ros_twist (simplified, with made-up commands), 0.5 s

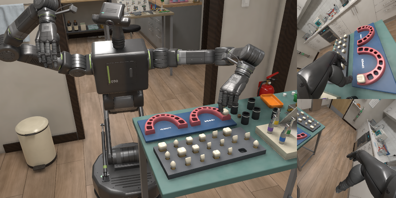R 378 -255 287, 0 0 -100, 100 0 0, 96, tips 15 -12 123, 21 106 124, 4 106 125, -13 107 122, -28 104 102. L 550 386 88, 2 -5 -100, -54 84 -5, 23, tips 14 -21 124, 15 -73 125, 6 -43 73, -10 -40 62, -22 -39 57. Base. Camera 1396 -35 617, -87 12 -47, 15 99 -4

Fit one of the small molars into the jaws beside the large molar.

right_twist: {linear: {x: 0.001, y: -0.001, z: 0.000}, angular: {x: 0.00, y: 0.00, z: 0.00}}
right_gripper: {position: 0.096}
right_thumb: {thumb_x: 0.000, thumb_y: 0.000, thumb_z: 0.000}
right_index: {index_x: 0.000, index_y: 0.000, index_z: 0.000}
right_middle: {middle_x: 0.000, middle_y: 0.000, middle_z: 0.000}
right_ring: {ring_x: 0.000, ring_y: 0.000, ring_z: 0.000}
right_little: {little_x: 0.000, little_y: 0.000, little_z: 0.000}
left_twist: {linear: {x: 0.224, y: -0.124, z: 0.001}, angular: {x: 0.04, y: 0.06, z: 1.24}}
left_gripper: {position: 0.023}
left_thumb: {thumb_x: 0.000, thumb_y: 0.000, thumb_z: 0.000}
left_index: {index_x: 0.000, index_y: 0.000, index_z: 0.000}
left_middle: {middle_x: 0.000, middle_y: 0.000, middle_z: 0.000}
left_ring: {ring_x: 0.000, ring_y: 0.001, ring_z: 0.005}
left_little: {little_x: 0.000, little_y: 0.000, little_z: 0.004}
cmd_vel: {linear: {x: 0.000, y: 0.000}, angular: {z: 0.000}}
